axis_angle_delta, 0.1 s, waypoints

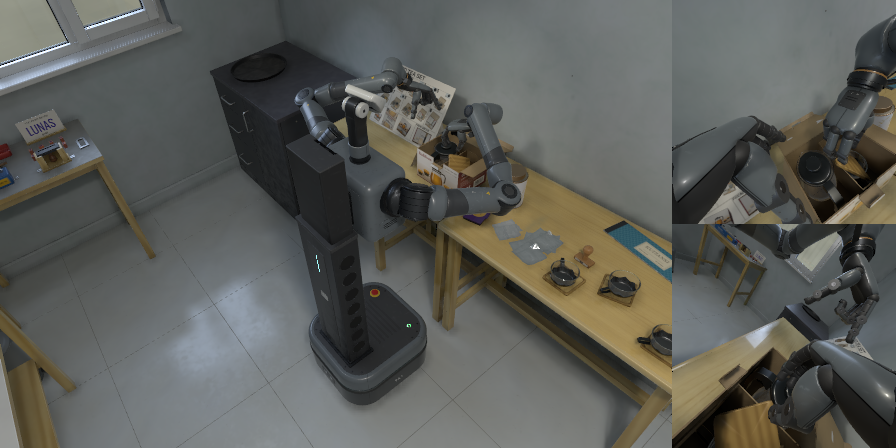R 529 49 938, -2 13 -99, -17 98 14, 34, tips 16 21 124, 26 72 124, 6 72 125, -13 40 66. L 515 188 1039, -5 -31 -95, -99 13 0, 70, tips 17 13 122, 29 -104 124, 6 -44 74, -13 -40 67. Base. Camera -653 -1007 2055, 36 63 -69, 80 -58 -11

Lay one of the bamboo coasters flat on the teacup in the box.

right position: -0.5 1.1 -1.5; rotation: -0.99 -0.15 -0.01 7.2; gripper: 3.4; thumb: 0.0 0.0 0.0; index: 0.0 0.0 0.0; ring: 0.0 0.0 0.0
left position: 0.0 0.1 0.0; rotation: 0.09 -0.84 0.54 0.2; gripper: 7.0; thumb: 0.0 0.0 0.0; index: 0.0 -0.2 0.0; middle: 0.0 0.0 0.0; ring: 0.0 0.0 0.0
base: 0.0 0.0 0.0
